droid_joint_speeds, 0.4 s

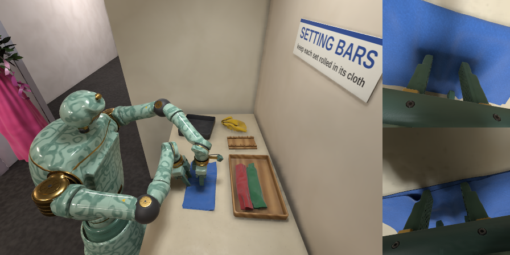R joints 94 8 -88 96 97 -114 130, 525 26 18, 37 -3 -93, 9 100 0, 43. L joints 121 -1 -128 63 -76 80 22, 595 18 33, -1 0 -100, -8 -100 0, 40. Torso joints 227. Base. Camera 614 -609 786, -7 82 -57, 100 5 -5

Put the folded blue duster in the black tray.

[-0.02, 0.00, -0.01, -0.01, -0.03, 0.02, -0.01, 0.61, 0.00, 0.00, 0.00, -0.01, 0.00, 0.00, 0.00, 0.63, 0.000, 0.000, 0.000, 0.000]
